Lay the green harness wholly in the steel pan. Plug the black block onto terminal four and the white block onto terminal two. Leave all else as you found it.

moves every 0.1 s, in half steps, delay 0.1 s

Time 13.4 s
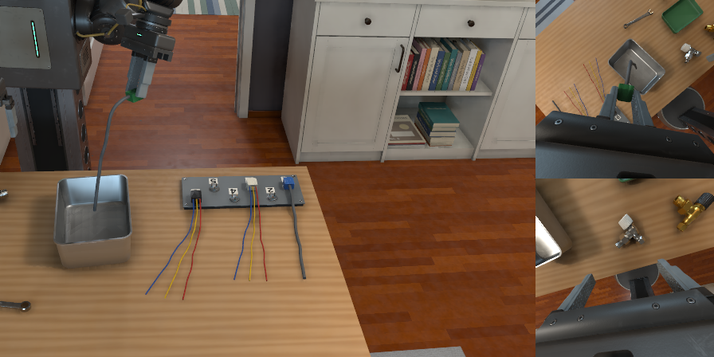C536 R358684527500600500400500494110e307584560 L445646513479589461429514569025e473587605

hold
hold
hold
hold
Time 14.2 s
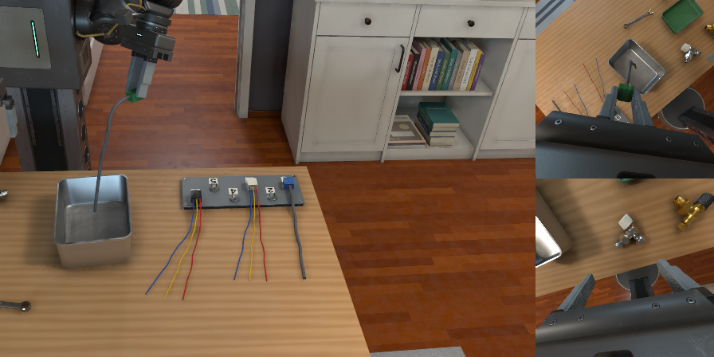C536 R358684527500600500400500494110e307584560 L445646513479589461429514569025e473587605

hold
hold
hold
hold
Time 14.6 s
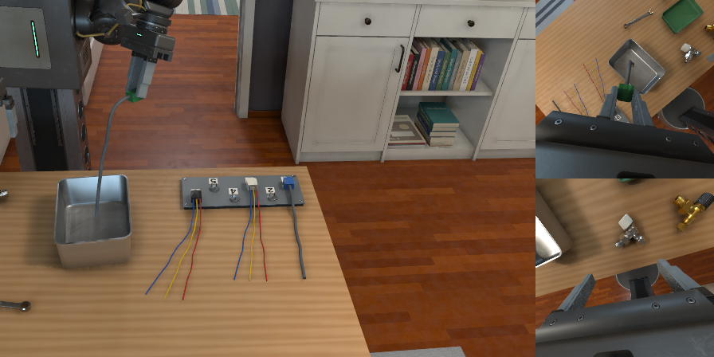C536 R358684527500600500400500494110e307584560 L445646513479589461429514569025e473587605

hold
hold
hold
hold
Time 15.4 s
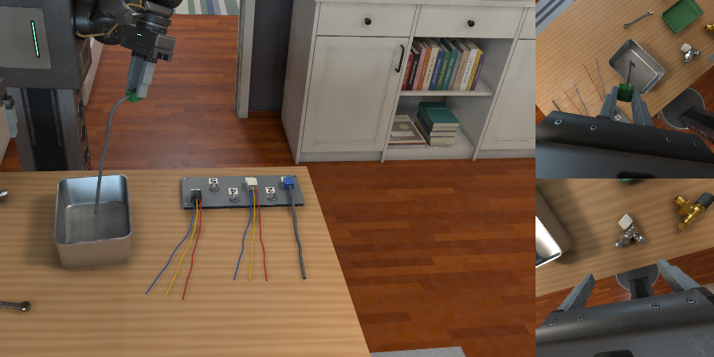C536 R358684527500600500400500494110e307584560 L445646513479589461429514569025e473587605

L517510490503500500500
L538524478505502496500
L562540463509502494500
L574550454512502494500
L567560449513500492500
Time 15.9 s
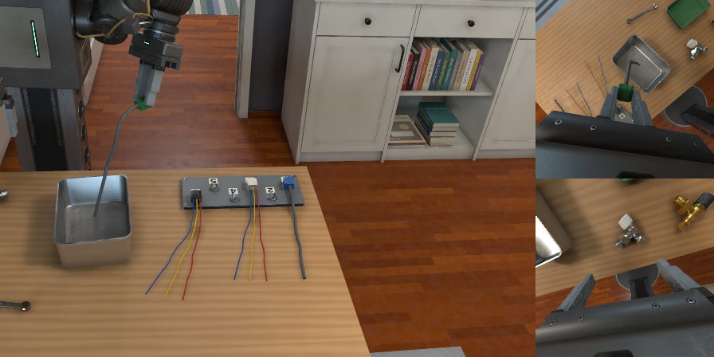C536 R358684527500600500400500494110e307584560 L453651509480592465431512571025e471588597

L547566447514500490500
L500570451511502491500e475526417
L455568456510502492500e481532426
L426566463507502493500e485538431
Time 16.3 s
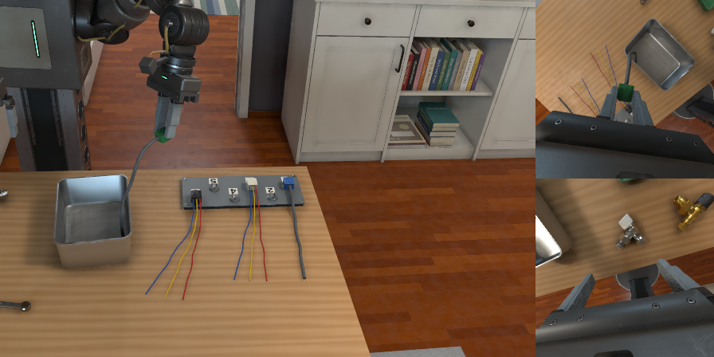C536 R358684527500600500400500494110e307584560 L459664499485595474432509573025e466593581

L420564468506502495500e479536432
L416568473508502496500e478540433
L421568481508502496500e475534438
L426572502508502496500e483530454
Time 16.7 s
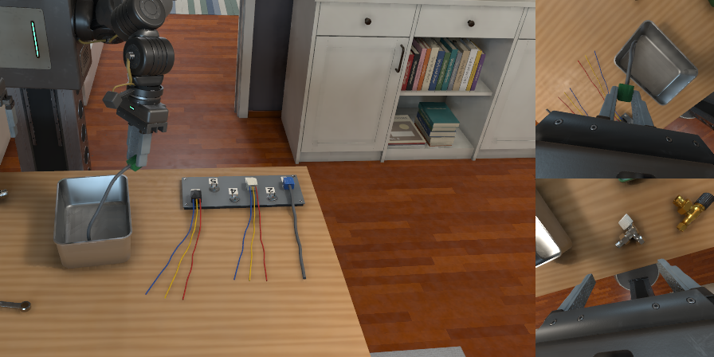C536 R358684527500600500400500494110e307584560 L443677493489597479433508574025e462600569

L433576526508502496500
L444578549508502496500
L453578560507502497500
L461580563507502497500
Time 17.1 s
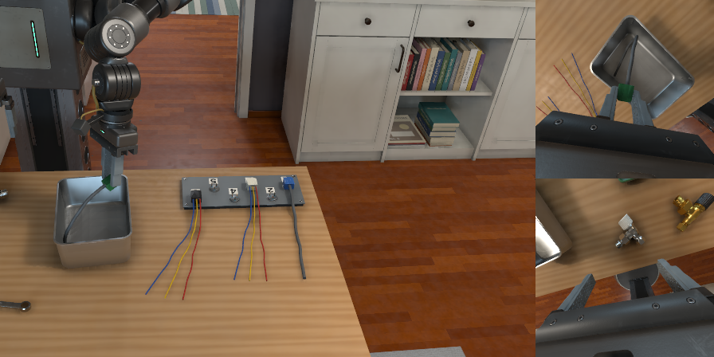C536 R358684527500600500400500494110e307584560 L431692498492598484434507575025e461605564

L465580556507504497500
L475582543
L484584530501504498500
L493574517
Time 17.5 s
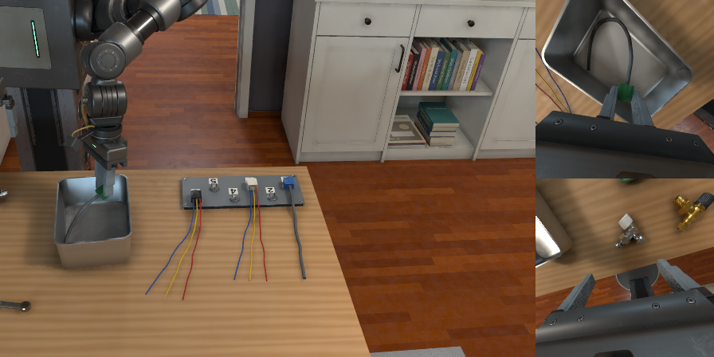C536 R358684527500600500400500494110e307584560 L425708508493599488436505576025e463611561

L498562510
L498548506
L499538502
L499522502
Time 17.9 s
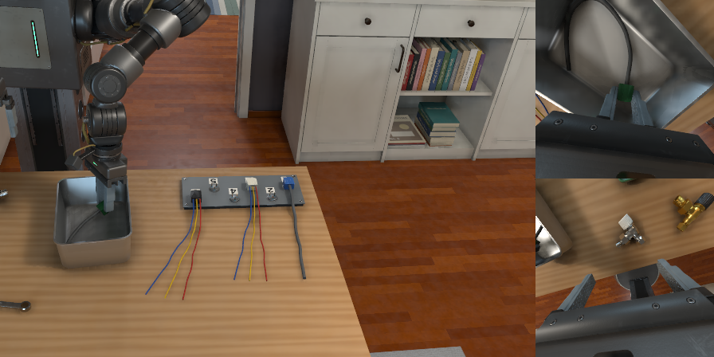C536 R358684527500600500400500494110e307584560 L425719510493599488436505577025e463616559

L500508500
hold
L500498500
hold
hold
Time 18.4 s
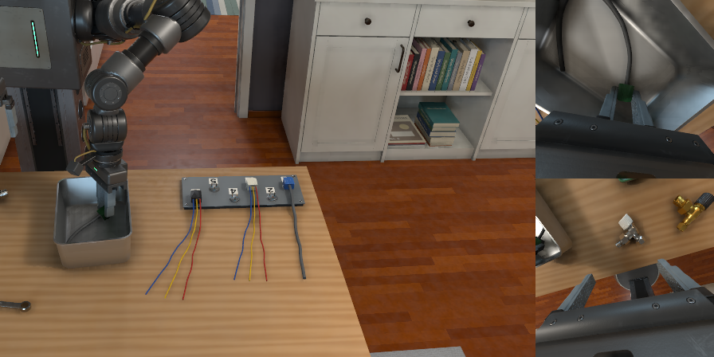C536 R358684527500600500400500494110e307584560 L424721510493599487436506577025e463617558

L500500500500500500519
hold
hold
hold
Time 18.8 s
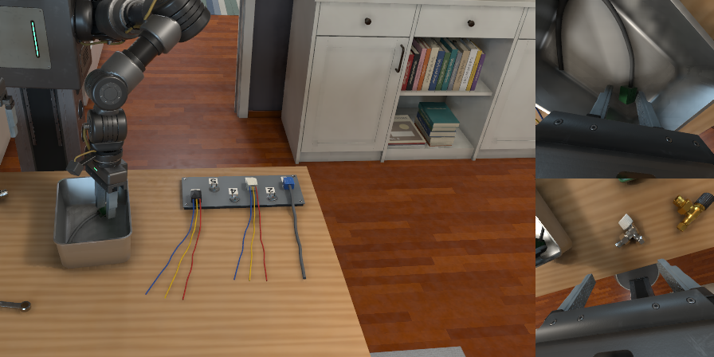C536 R358684527500600500400500494110e307584560 L424721510493599487436506577044e463617558

L500496500
L500478500
L500454500
L500426500e502460526
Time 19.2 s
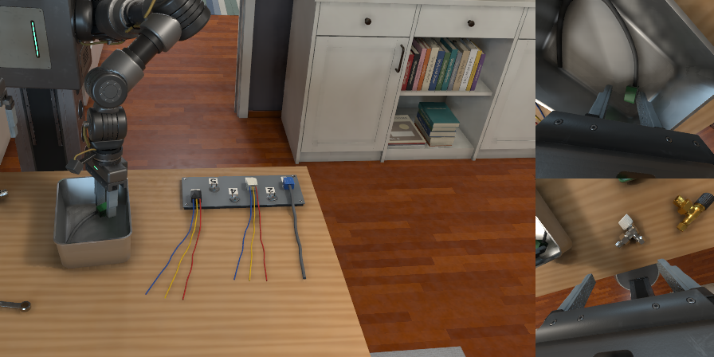C536 R358684527500600500400500494110e307584560 L425718510493599487436506577044e463615559

L503408502500498500500e505452535
L519410511496488502500e522458549
L541426521492476504500
L570458532487460508500
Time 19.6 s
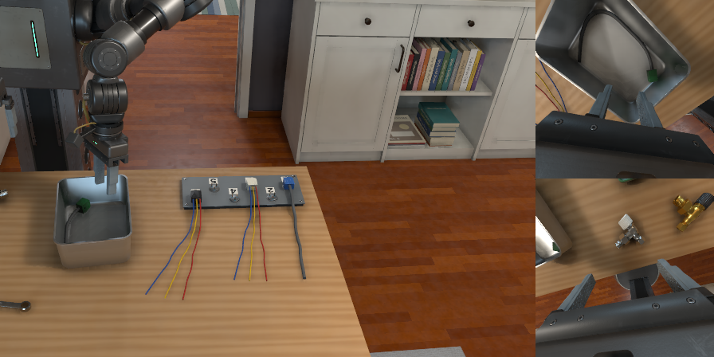C536 R358684527500600500400500494110e307584560 L428701512493599484431507572044e467607568

L591486541483450510500
L602506547480446511500
L602512547480448511500
L598514544479444510500
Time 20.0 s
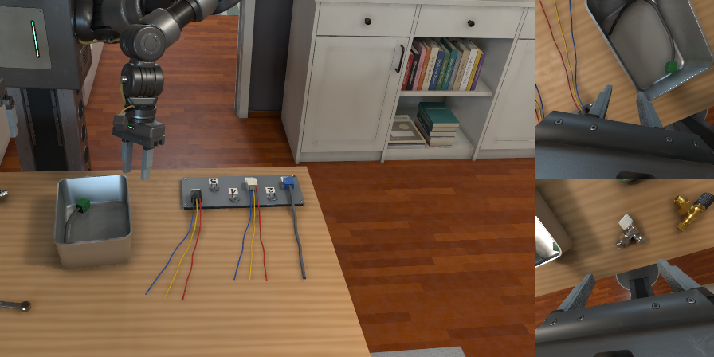C536 R358684527500600500400500494110e307584560 L447700520494595470410508544044e485613588

L597516543478438511500
L598518544478436511500e565590606
L598520544478438511500
L583518538481450509500
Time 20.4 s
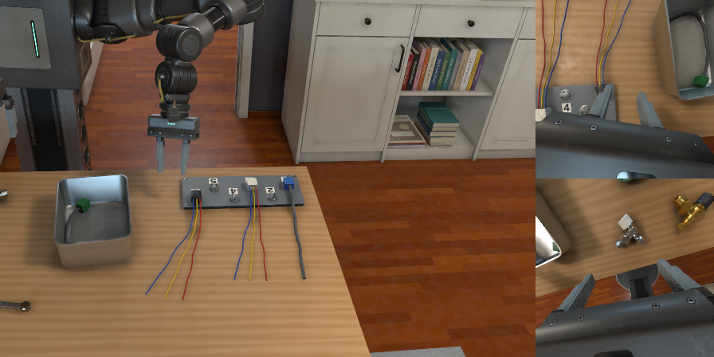C536 R358684527500600500400500494110e307584560 L466704528502589455400504503044e498630609

L561514528488464506500
L534506514493480503500
hold
L502500501
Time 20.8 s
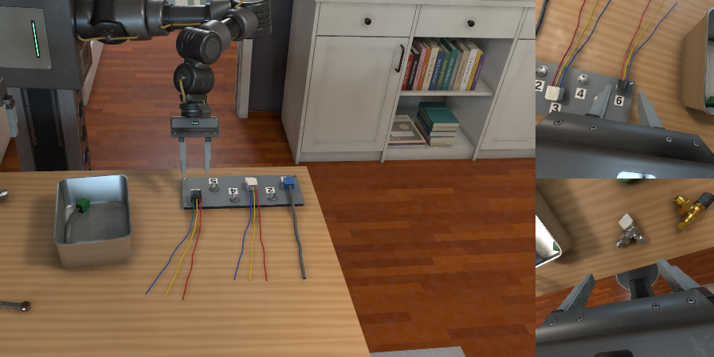C536 R358684527500600500400500494110e307584560 L474705532507586450401500486044e501639617

hold
hold
L500516493
L501532484
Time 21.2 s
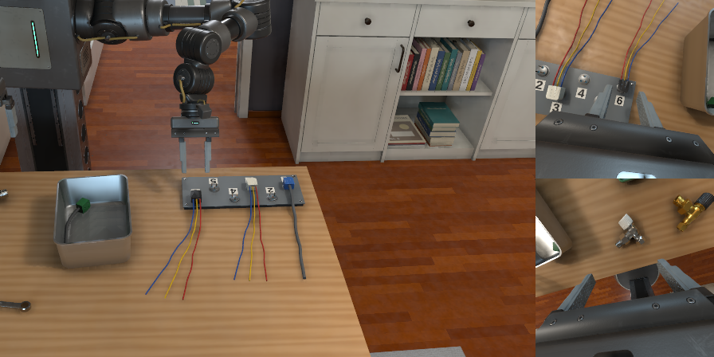C536 R358684527500600500400500494110e307584560 L474706532507586450401500486044e501640617

L505548479
L505550479
L503546485
L500538493
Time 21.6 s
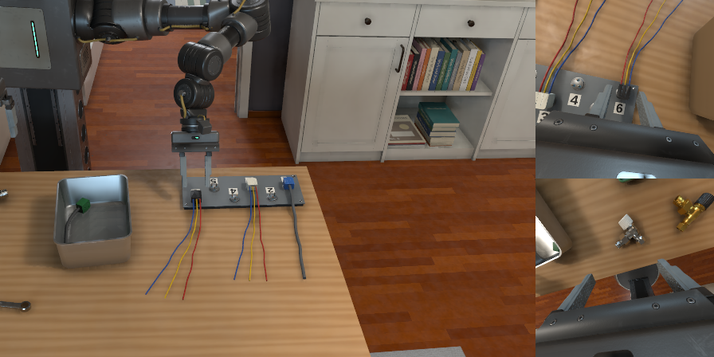C536 R358684527500600500400500494110e307584560 L475716528507587451401500486044e501639612

L500530497
L500528500
L500518500
hold
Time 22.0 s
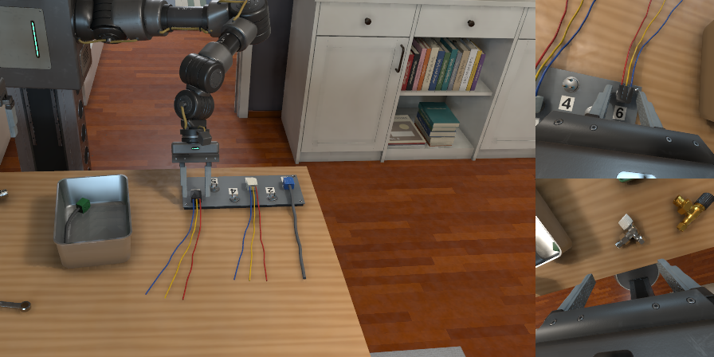C536 R358684527500600500400500494110e307584560 L475721528507587451401500486044e501639611

L500500500
L499500502500500500460
L499500502500500500460
L500500500500500500460
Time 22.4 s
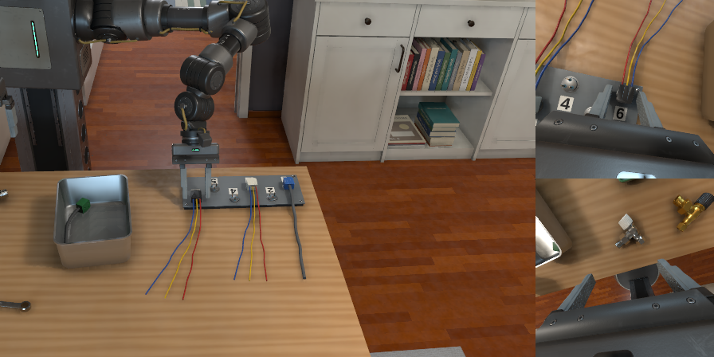C536 R358684527500600500400500494110e307584560 L475721528507587450401500486044e501640611

hold
L500498500500500500470
hold
hold
hold
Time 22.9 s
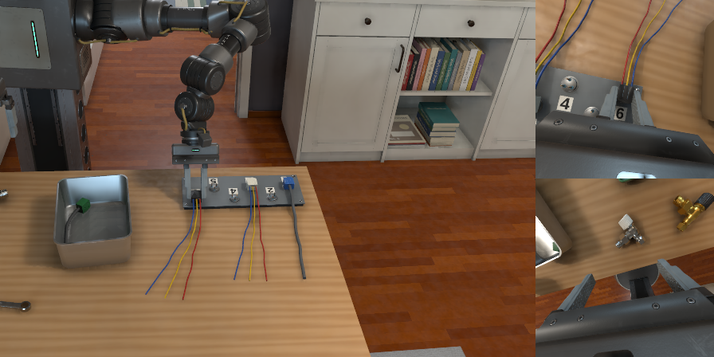C536 R358684527500600500400500494110e307584560 L475721528507587450401500486025e501640611

L499490502
L499480504
L499470502
L500458500
L503440500
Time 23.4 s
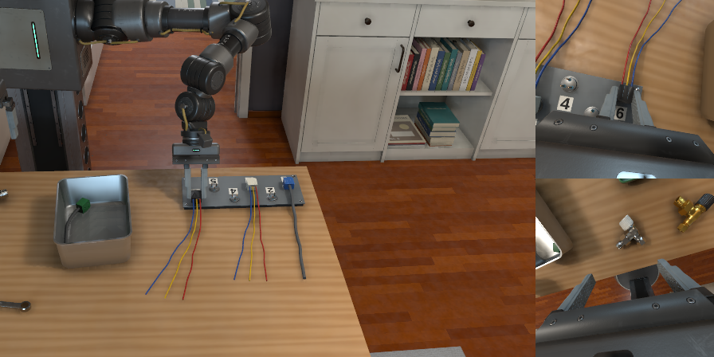C536 R359685526500600500400500494110e307584560 L475720528506588452401499486025e500639611

R494498505 L513428502
L540448509
R501502498 L570470508
L591488510
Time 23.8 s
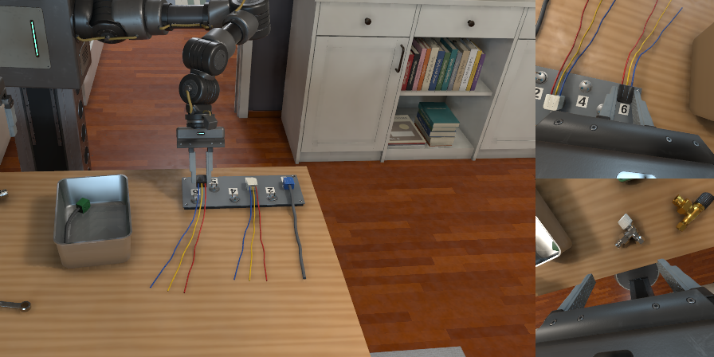C536 R358684527500600500400500494110e307584560 L480710529507586450401500486025e501640616

L593500514
L576516514
L552530509
L527540504
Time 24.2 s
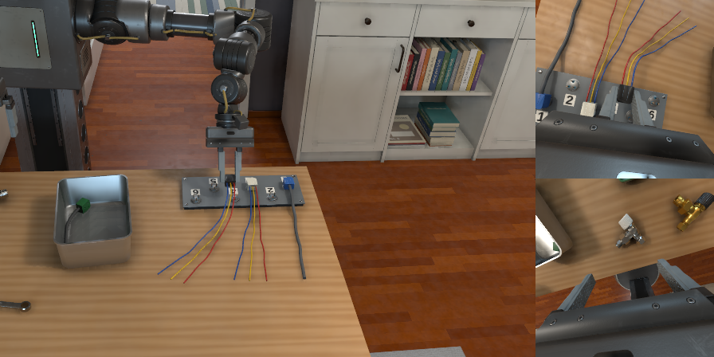C536 R358684527500600500400500494110e307584560 L497712531507587450401500486025e503653625

L512540501
L502526501
L499510502
hold
